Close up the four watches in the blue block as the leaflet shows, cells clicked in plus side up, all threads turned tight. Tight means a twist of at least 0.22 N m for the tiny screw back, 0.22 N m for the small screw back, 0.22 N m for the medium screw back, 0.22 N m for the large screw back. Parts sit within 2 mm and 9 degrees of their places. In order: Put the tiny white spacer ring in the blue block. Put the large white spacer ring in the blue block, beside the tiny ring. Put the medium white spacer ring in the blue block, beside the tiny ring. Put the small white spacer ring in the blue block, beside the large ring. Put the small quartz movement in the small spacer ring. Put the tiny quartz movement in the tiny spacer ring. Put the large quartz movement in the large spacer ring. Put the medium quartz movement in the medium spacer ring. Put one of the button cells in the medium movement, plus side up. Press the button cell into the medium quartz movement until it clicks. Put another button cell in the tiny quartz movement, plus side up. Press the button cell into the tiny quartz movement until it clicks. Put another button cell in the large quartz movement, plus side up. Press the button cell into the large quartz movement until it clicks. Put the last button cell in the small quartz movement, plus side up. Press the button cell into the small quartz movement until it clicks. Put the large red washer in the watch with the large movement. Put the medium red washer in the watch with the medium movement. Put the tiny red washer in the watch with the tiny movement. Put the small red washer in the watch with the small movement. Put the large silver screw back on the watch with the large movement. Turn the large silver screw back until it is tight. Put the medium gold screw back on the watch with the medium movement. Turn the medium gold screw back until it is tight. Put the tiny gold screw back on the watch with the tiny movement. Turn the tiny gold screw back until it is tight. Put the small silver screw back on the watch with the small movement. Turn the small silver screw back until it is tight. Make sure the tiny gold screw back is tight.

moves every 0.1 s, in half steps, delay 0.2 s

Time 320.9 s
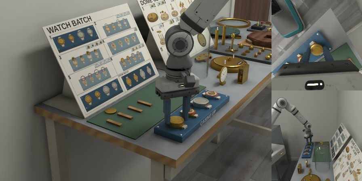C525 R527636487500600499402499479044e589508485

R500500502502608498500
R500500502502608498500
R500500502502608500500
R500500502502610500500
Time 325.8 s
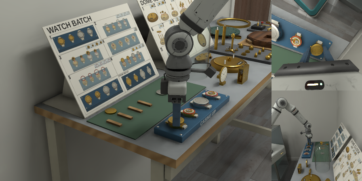C525 R527636487500600500478500402044e589508485

R498498502502608500500
R498498502502608500500
R498498502502610498500
R498498502502610498500
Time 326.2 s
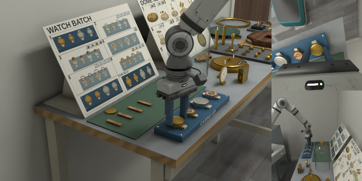C525 R527636486500600499416499445044e589508485

R500498502502608500500
R500498502502610500500
R500498502502610500500
R500498500502610500500
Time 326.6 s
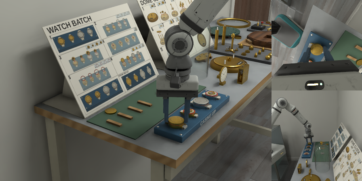C525 R527636487500600500402500519044e589508485

R498498500502592500500
R498500500500562500500
R498500502500534500500
R500500502500516500500
